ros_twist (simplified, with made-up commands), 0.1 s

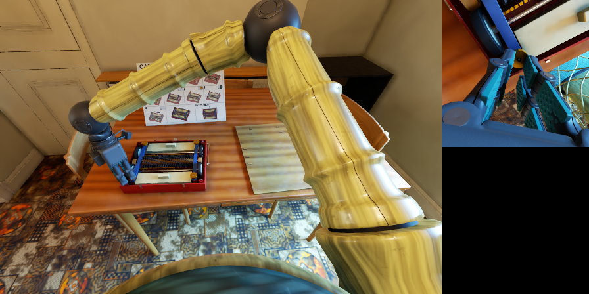R 557 256 861, -7 -5 -100, -76 -64 9, 16. Base. Head -8 44. Camera 130 -11 1373, 71 -11 -70, -15 -99 0

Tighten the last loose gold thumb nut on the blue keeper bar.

twist: {linear: {x: 0.059, y: -0.081, z: -0.004}, angular: {x: 0.18, y: -0.21, z: 0.00}}
gripper: {position: 0.016}
cmd_vel: {linear: {x: 0.000, y: 0.000}, angular: {z: 0.00}}
head: {pan: 0.00, tilt: 0.00}
